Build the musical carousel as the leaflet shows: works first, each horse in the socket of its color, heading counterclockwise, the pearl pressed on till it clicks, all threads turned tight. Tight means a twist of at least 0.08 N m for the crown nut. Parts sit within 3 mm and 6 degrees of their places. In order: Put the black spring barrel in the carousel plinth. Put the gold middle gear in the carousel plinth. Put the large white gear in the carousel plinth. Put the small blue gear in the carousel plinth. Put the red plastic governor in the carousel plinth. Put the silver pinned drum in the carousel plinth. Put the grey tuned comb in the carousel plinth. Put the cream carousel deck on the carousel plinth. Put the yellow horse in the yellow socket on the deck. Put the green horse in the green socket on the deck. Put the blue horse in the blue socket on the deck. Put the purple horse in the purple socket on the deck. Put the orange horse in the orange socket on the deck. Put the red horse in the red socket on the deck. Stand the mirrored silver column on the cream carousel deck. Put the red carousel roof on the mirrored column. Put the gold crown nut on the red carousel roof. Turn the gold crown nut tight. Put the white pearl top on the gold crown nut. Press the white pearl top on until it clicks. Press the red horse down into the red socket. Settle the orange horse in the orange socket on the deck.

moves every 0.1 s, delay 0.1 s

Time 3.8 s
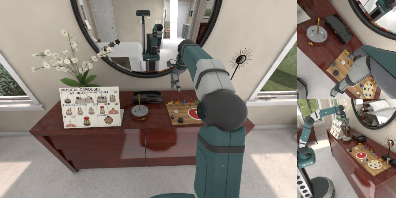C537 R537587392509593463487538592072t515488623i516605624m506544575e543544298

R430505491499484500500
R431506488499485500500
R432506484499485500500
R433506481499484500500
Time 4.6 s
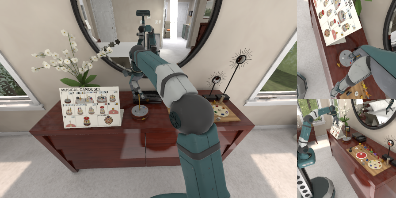C537 R481591378527591469447541574072t515488623i516605624m506544575e525545296

R442507466499485499500
R447507465499486499500
R459505470500489500500
R472503478500492500500
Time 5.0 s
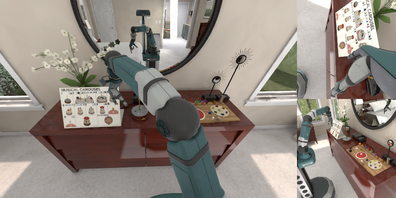C537 R458594364535590475433543560072t515488623i516605624m506544575e516546293

R484502487
R493501494500499500500
hold
hold
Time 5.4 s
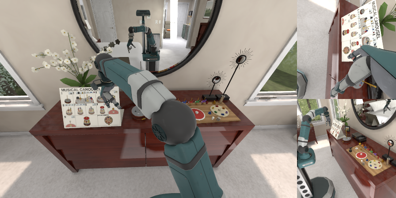C537 R453595360537590477430543556072t515488623i516605624m506544575e513546291

hold
B500500496
B500500487
B500500474
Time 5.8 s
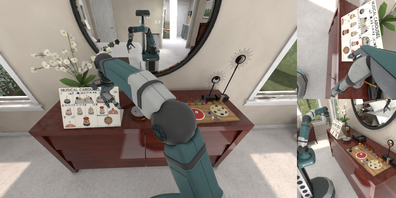C537 R452595360537590477430543557072t515488623i516605624m506544575e513546291

R501500501 B500500461
B500500450
R501500501 B500500440
B500500433
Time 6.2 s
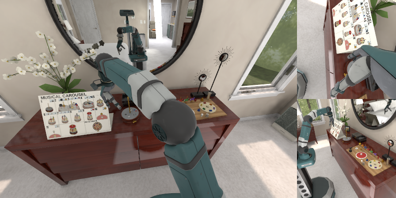C537 R453595360537590477430543557072t515488623i516605624m506544575e512546291

B500500428
R501500500 B500500426
B500500426
B500500429
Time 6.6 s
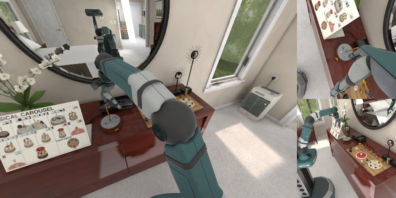C537 R453595360537590477430543557072t515488623i516605624m506544575e512546291

B500500433
B500500440
B500500448
B500500459
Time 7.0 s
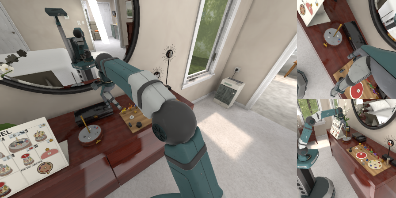C537 R453595360537590477430543557072t515488623i516605624m506544575e512546291

B500500471
R499500499 B500500484
hold
R499500499
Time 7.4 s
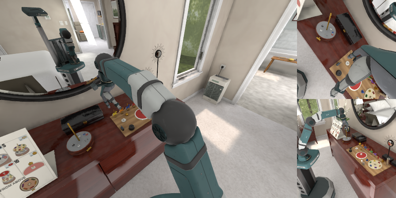C537 R453595360537590477430543557072t515488623i516605624m506544575e513546291

hold
hold
hold
B503500500
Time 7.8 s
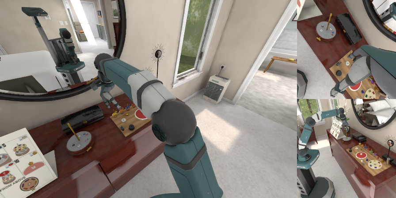C537 R452595360537590477430543557072t515488623i516605624m506544575e513546291

B514500502
B529500504
B542500506
B550500508
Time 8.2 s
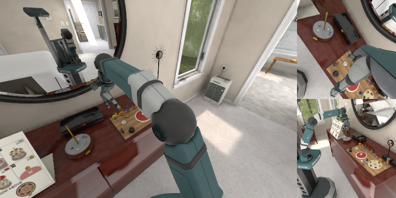C536 R452594360537590477430543557072t515488623i516605624m506544575e513546292

B554501509
B552501509
B545500506
B532500504
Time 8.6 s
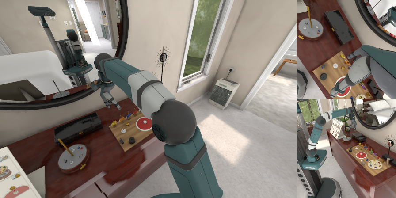C537 R452595360537590477430543556072t515488623i516605624m506544575e513546288

B517500503
hold
hold
hold
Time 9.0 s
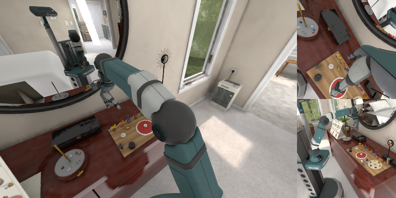C537 R452595360537590477430543557072t515488623i516605624m506544575e513546292

hold
R503508497502497501500t500506502i499494502
R507518493506494503500t500512501i499489501
R513531489510490505500t500511501i500488501
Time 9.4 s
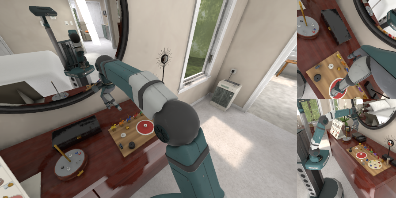C537 R453596359537591478428542556071t515489623i516605624m506544575e514545290

R518543485514487507500t500511500i500489500
R521551481517485507500t500510500i500489500
R522555479519484507500t500512500i500488500
R522558480521484506500t500504500i500499500
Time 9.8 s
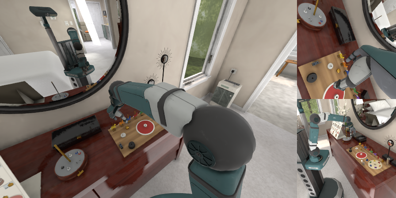C537 R461617353529595508414522546046t515505625i515587626m506544574e526537276

R522558480521484505500t500509500i500492500m500500499
R521555481520486503500t500503500i500496500m500499500
R518549483518488503500i500496500m500499500
R514536487514492502500t500502500i500496500
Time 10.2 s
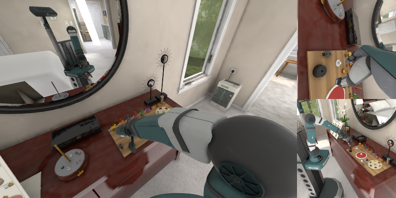C537 R470642346517589542405505529034t515513625i515579626m506543574e533535268

R509522492509495501500t500514498i501485498m500500498
R504511496t500501500i500501500m500501500
R501504499501499500500i500505500
R500500500
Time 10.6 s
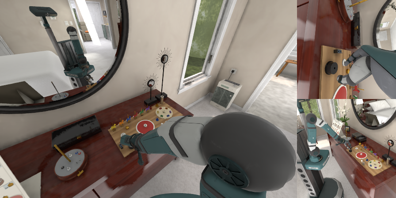C537 R473650344513584553403500523025t515519624i515574625m506543574e531535270

Ri500503500
R500500500t500499500
R499505499
R498511499
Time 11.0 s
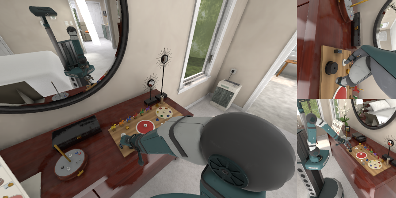C537 R473650344513584553403500523033t515514625i515579625m506544574e531535270

R498515499
R499516499
R500514499
R500511499
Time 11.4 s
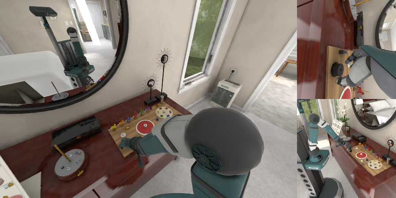C537 R472656343512584553403500523033t515514625i515579625m506544574e527537275

R500507499
hold
hold
hold
R500500501t500505500i500495500
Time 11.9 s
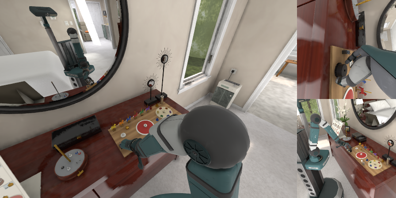C537 R472659343512584553403500523033t515514625i515579625m506544574e525538277

hold
R500500501t500505500i500495500
Rt500505500i500495500
Rt500504500i500495500
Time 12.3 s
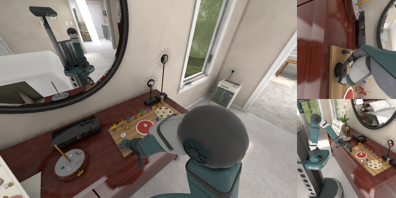C537 R472659343512584553403500523025t515519625i515574625m506544574e525538277

Rt500504500i500495500
Rt500501500i500495500
Rt500503499i500497499
R501498500t500507498i500493498m500500498
R500490500t501512498i501490498m500500497
R498479498500499500500
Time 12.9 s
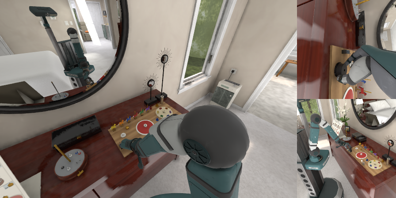C537 R472659343512584553403500523021t515521624i515570625m506544574e525538277

R488467491500496500500m500500497
R476460484500492500500t500510498i501489498m500500497
R462470475500488500500m500500497
R451486467500486500500
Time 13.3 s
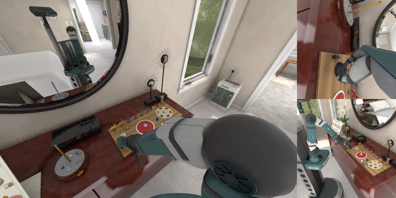C537 R467646340509584554401500517020t516523624i515570626m506544570e532535267

R445495463500485501500m500500497
R444498461500485501500
R444499460500485500500
R443500460499486500500m500500497
